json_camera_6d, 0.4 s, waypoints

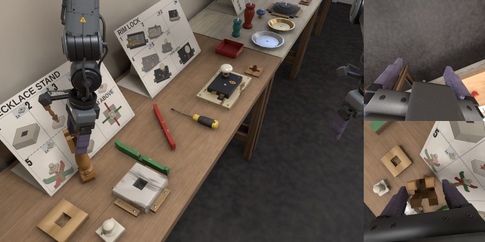R -294 52 854, -29 79 54, -51 -61 61, 76. L 452 20 811, 0 71 70, -95 23 -23, 94. Base. Camera 1580, 0 -71 -70
{"right": {"position": [-0.294, 0.052, 0.854], "rotation": [-0.812, 0.094, -0.577, -0.506, -0.607, 0.613], "gripper": 0.076}, "left": {"position": [0.452, 0.020, 0.811], "rotation": [0.326, 0.664, -0.673, -0.945, 0.232, -0.229], "gripper": 0.094}, "base": [0.000, 0.000, 0.000]}

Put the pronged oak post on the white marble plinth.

{"right": {"position": [-0.298, 0.061, 0.860], "rotation": [-0.810, 0.092, -0.579, -0.506, -0.607, 0.612], "gripper": 0.077}, "left": {"position": [0.452, 0.020, 0.811], "rotation": [0.326, 0.664, -0.673, -0.945, 0.232, -0.230], "gripper": 0.094}, "base": [0.000, 0.000, 0.000]}
